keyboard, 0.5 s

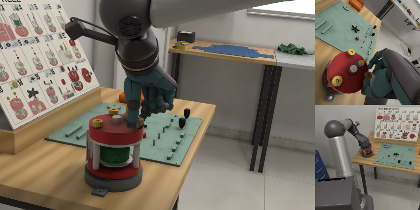R -13 233 621, 0 100 0, 36 0 93, 13, tips 14 26 108, 18 65 108, 6 43 74, -10 40 66, -22 39 60. Base. Camera 339, 3 29 96, 100 -8 0

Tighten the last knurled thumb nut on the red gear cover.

> d17 s23 x2 thumb 0 0 -1 B 0 0 -0.1
